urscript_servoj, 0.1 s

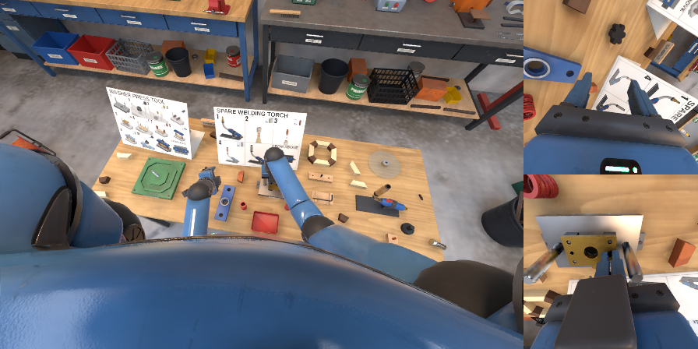R joints -31 19 67 0 -85 -158, 477 28 65, 0 0 -100, -17 99 0, 8. L joints 11 -24 116 0 -52 -80, 421 282 137, 63 12 -77, 71 31 63, 65. Torso joints 838. Base. Camera 91 11 923, 43 7 -90, 17 -99 0
servoj([-0.5497, 0.3256, 1.1638, 0.0010, -1.4849, -2.7648]) # right
rq_move(234) # right
servoj([0.1895, -0.4191, 2.0186, -0.0040, -0.9038, -1.3922]) # left
rq_move(79) # left
set_torso([0.838])
set_base([0.000, 0.000, 0.0000])

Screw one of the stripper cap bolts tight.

servoj([-0.5463, 0.3189, 1.1736, -0.0012, -1.4880, -2.3754]) # right
rq_move(255) # right
